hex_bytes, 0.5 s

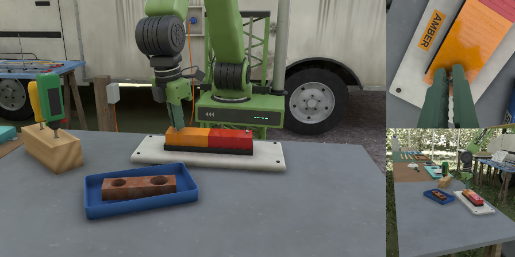R -40 315 828, 15 98 10, 57 0 -82, 8. Base. Camera 383, 0 35 94, 100 1 0

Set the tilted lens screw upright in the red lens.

809802814805504800FFF800800800
